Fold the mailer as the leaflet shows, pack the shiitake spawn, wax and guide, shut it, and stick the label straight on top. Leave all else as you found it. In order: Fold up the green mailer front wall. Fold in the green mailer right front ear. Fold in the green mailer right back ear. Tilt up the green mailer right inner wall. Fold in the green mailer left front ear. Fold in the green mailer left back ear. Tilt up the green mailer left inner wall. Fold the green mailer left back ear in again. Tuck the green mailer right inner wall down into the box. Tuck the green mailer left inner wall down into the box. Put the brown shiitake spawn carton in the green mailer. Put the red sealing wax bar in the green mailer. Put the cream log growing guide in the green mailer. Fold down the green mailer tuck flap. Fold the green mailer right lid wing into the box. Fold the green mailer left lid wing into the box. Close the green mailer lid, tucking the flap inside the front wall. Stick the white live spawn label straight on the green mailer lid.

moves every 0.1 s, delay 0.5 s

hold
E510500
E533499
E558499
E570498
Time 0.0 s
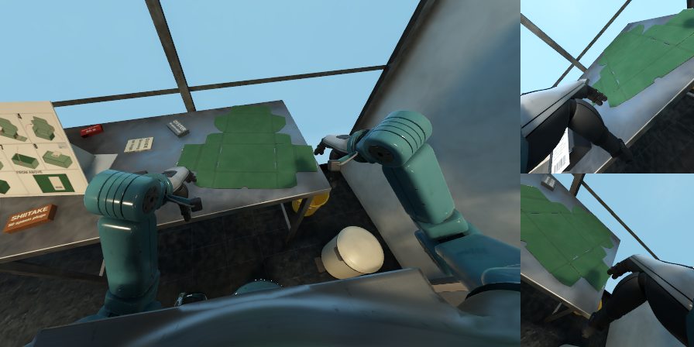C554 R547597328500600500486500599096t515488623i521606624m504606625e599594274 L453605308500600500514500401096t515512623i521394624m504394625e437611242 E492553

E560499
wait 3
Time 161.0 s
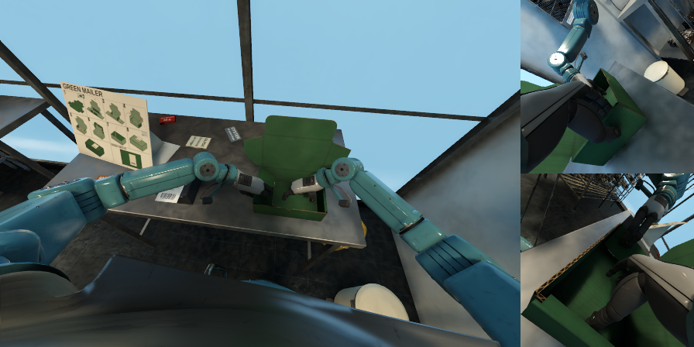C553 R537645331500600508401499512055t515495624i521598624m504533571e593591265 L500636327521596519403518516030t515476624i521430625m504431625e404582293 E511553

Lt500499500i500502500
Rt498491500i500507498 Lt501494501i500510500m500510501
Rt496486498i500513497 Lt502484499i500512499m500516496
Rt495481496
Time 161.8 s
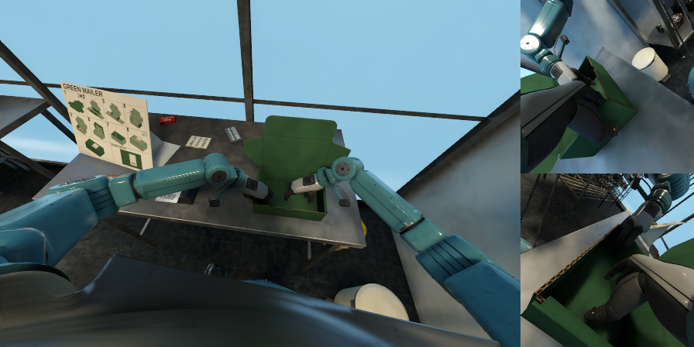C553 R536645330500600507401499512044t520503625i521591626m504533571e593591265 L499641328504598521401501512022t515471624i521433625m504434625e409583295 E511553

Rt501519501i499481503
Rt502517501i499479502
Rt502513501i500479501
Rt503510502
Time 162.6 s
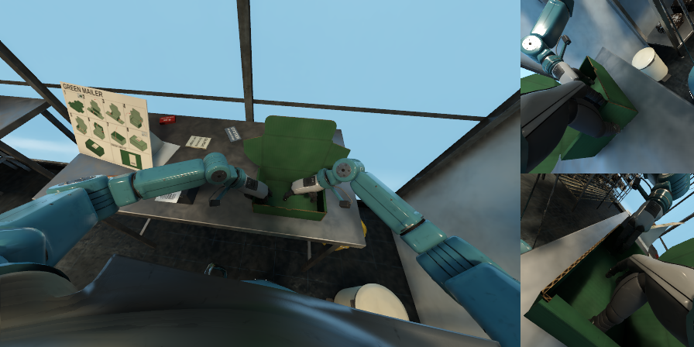C553 R537645330498600508401498513053t514495622i520593626m504533571e593592264 L499641328503598521401501512019t515471626i522436626m504437625e409583295 E511553

Rt498498501i500522495 L496502501
Rt498498501i500505499 L496502501
Rt497499500i500493502
Rt497499499i500489503
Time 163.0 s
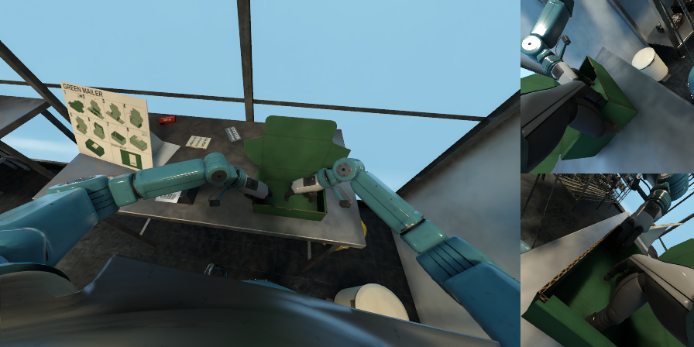C553 R537645330498600508401497512046t516499624i521587627m504533571e594591264 L499641328504598521401501512019t515471626i522436626m504437625e409583295 E511553

Rt499501498
Rt499500498i499494501 Lt502481494i499507499m500508500
Rt497498499i499490501 Lt503473490i499517495m501518491
Rt496499499i499490501 Lt503474491i499518495m501519490
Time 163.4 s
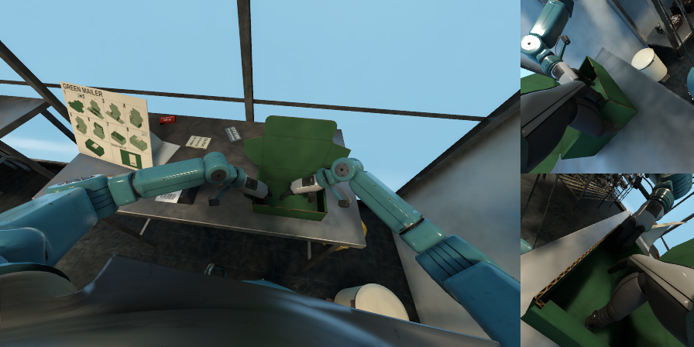C553 R536645330500600507401499513057t514498625i521607623m504533571e593591265 L498640328503598521401501512018t515469626i522435626m504436625e409583295 E511553

Rt497501499i500495500 Lt503475491
Rt498505499
Rt500508500i501498501 Lt503476491i499511496m501513493
Ri501499501 Li499508497
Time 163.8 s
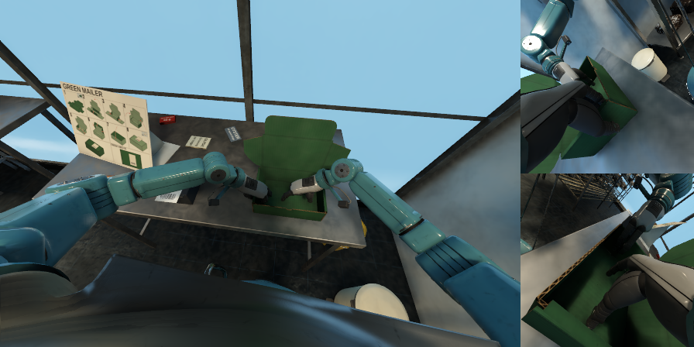C553 R536645330499600507401498513054t513496625i521598625m504533571e593592264 L498640328503598521401501512019t515468626i522434627m504435626e408583295 E511553

Rt500507500
hold
hold
L502501499
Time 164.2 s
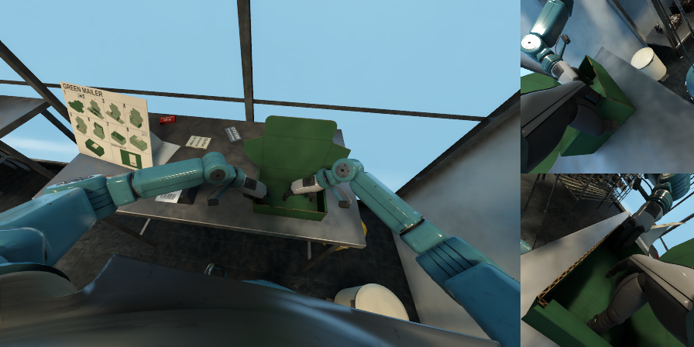C553 R536645330499600507401498513054t511494623i521595625m504533571e594592264 L497641328503598521401500512004t516463625i522444625m504444622e408583295 E511553

L502503499
R500506499 L502506499
R500487499 L502507499
R500465499
R500449501i499501500
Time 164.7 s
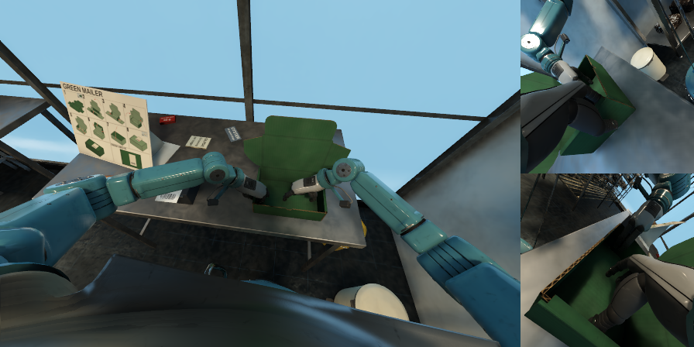C553 R537645330500600507401499513053t511497623i522597625m504533571e594591264 L497641328502598521401500512004t516463625i522444625m505444622e408583295 E511553

R498448501
R485461506501500500500
R471478512503500500500
R456494517504500500500
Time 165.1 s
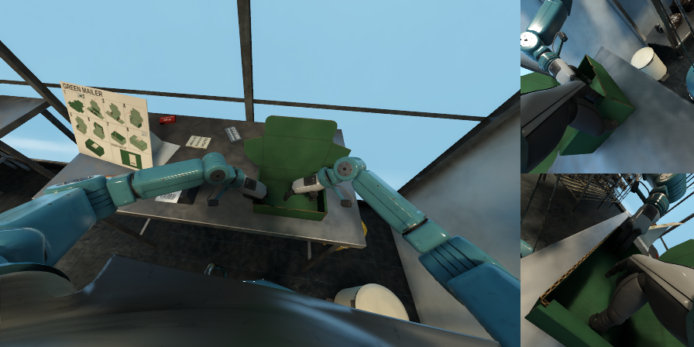C553 R537641329499600507401498512047t511501623i522594626m504533571e594591264 L497641328503598521401500512004t516463625i521444625m505444622e408583295 E511553

R447504520505500500500
R443508521505500500500
R447508520505500500500
R467505513
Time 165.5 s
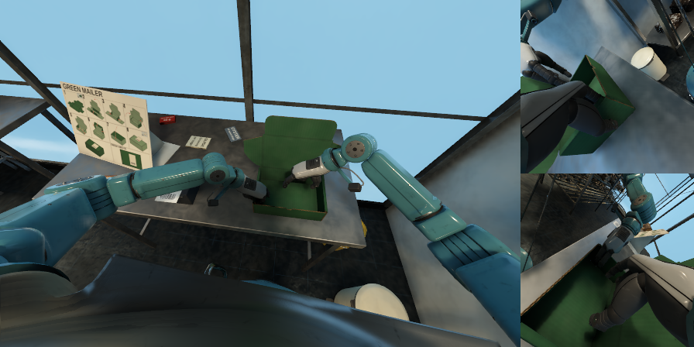C553 R532622331499600509401497512047t511502623i521596626m504533571e597586268 L497641328503598521401500512004t516463625i521444625m505444622e408583295 E511553

R489502505502501500500
hold
hold
hold
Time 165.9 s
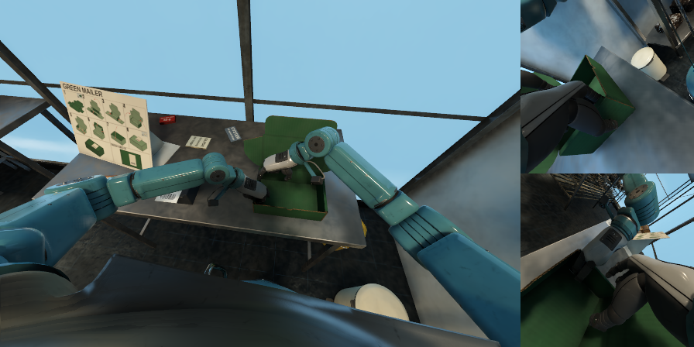C553 R510624339499599515401497512047t511502623i521596626m504533571e582586277 L497641328503598521401500512004t516463625i521444625m505444622e408583295 E511553

hold
hold
hold
hold
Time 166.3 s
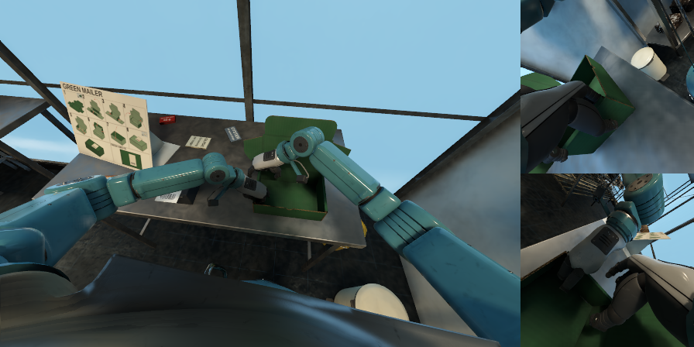C553 R504624342499598518401497513047t511502623i521596626m504533571e574585280 L497641328503598521401500512004t516463625i521444625m505444622e408583295 E511553

R501512501
R502523501500499500500
R502525501
R502521500
R502515500
R502510500
R503508500
